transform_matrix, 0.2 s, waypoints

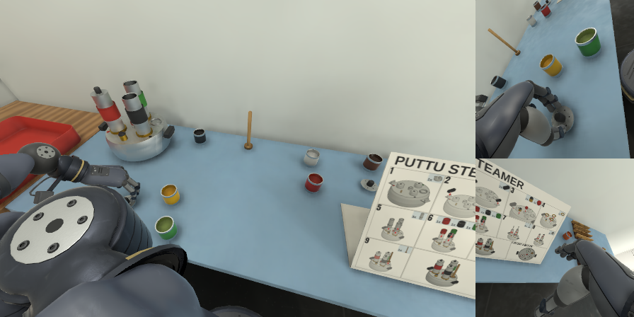R 451 -400 264, 0 0 -100, 100 0 0, 96, tips 15 -12 123, 21 106 124, 4 106 125, -13 107 122, -28 104 102. L 143 533 32, 0 0 -100, -87 50 0, 31, tips 14 -24 125, 24 -69 125, 6 -70 126, -10 -40 66, -21 -39 60. Base. Head 40 45. Camera 112 53 539, 54 45 -71, 64 -77 0
right matrix: 0.000 1.000 -0.001 0.451 1.000 0.000 0.000 -0.400 0.000 -0.001 -1.000 0.264; gripper: 0.096; thumb: 0.015 -0.012 0.123; index: 0.021 0.106 0.124; middle: 0.004 0.106 0.125; ring: -0.013 0.107 0.122; little: -0.028 0.104 0.102
left matrix: -0.496 -0.868 -0.004 0.143 -0.868 0.496 -0.001 0.533 0.003 0.003 -1.000 0.032; gripper: 0.031; thumb: 0.014 -0.024 0.125; index: 0.024 -0.069 0.125; middle: 0.006 -0.070 0.126; ring: -0.010 -0.040 0.066; little: -0.021 -0.039 0.060
base: 0.000 0.000 0.000
head: 0.697 0.787

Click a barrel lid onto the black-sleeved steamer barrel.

right matrix: 0.000 1.000 0.000 0.451 1.000 0.000 0.000 -0.401 0.000 0.000 -1.000 0.265
left matrix: -0.496 -0.868 -0.003 0.144 -0.868 0.496 0.000 0.533 0.001 0.002 -1.000 0.027; thumb: 0.015 -0.025 0.125; little: -0.021 -0.039 0.059
